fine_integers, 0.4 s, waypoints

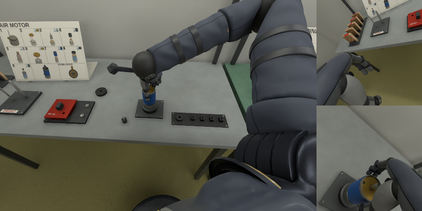R 500 -224 118, -2 0 -100, 83 -56 -1, 65, tips 15 7 125, 24 86 125, 6 87 125, -10 40 64, -22 40 57. L 435 431 222, 0 -1 -100, -100 0 0, 56, tips 15 -11 124, 24 -82 126, 7 -82 125, -10 -41 66, -21 -39 59. Base. Head -31 50. Camera 116 -40 529, 55 -33 -76, -52 -86 0
50045,-22396,11807,-27723,-14634,211,6497,1479,686,12450,2385,8647,12509,605,8719,12508,-955,3953,6386,-2194,4030,5735,43513,43136,22156,22209,-22116,84,5567,1520,-1117,12436,2378,-8185,12560,655,-8183,12540,-1022,-4061,6633,-2105,-3877,5945,0,0,0,-5448,8704

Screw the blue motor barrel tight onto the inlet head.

49899,-22353,11867,-19411,-24699,60,6486,1505,639,12376,2385,8628,12509,597,8710,12513,-1011,3997,6555,-2094,3930,5935,43494,43108,22193,22219,-22125,81,5572,1523,-1130,12438,2377,-8201,12561,658,-8198,12544,-1026,-4055,6587,-2105,-3889,5904,2,1,1,-5443,8704
